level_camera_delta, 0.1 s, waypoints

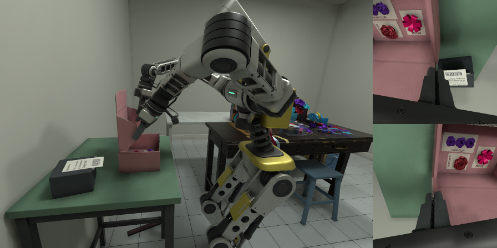R -227 175 826, -23 97 -11, 44 0 -90, 2. L -176 213 590, -55 84 6, -12 -1 -99, 3. Base. Camera 1169, 1 26 96, 100 -4 0

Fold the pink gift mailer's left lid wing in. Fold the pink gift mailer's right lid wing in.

R505500490499517502502 L500500510501482501502 B501500500
